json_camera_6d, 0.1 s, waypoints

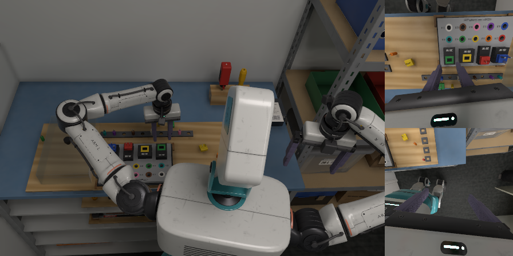R 349 110 991, -6 62 78, 98 17 -5, 128. L -120 35 1319, -7 63 78, -98 10 -17, 46. Base. Camera 2030, 7 -62 -78
{"right": {"position": [0.349, 0.110, 0.991], "rotation": [0.164, -0.764, 0.624, 0.984, 0.168, -0.053], "gripper": 0.128}, "left": {"position": [-0.120, 0.035, 1.319], "rotation": [0.188, 0.773, -0.606, -0.980, 0.104, -0.172], "gripper": 0.046}, "base": [0.000, 0.000, 0.000]}

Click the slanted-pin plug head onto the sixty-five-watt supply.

{"right": {"position": [0.349, 0.110, 0.991], "rotation": [0.164, -0.764, 0.624, 0.984, 0.169, -0.052], "gripper": 0.128}, "left": {"position": [0.022, 0.047, 1.360], "rotation": [0.306, 0.753, -0.582, -0.950, 0.201, -0.239], "gripper": 0.046}, "base": [0.000, 0.000, 0.000]}
